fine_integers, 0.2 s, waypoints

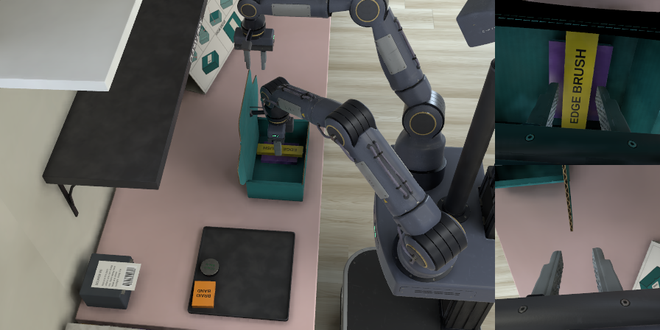R 544 -363 216, 1 1 -100, 100 -2 1, 34. L 466 -193 48, 0 0 -100, -3 -100 0, 43. Base. Camera 328 942 1412, 13 -61 -78, -99 -12 -7
54417,-36295,21625,22436,21964,237,3426,46617,-19328,4822,-31399,459,42,4315,0,0,0

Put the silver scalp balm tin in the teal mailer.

54382,-36211,21673,22500,21923,306,3426,46575,-18257,10157,-31402,471,38,4315,-6,-22,-1
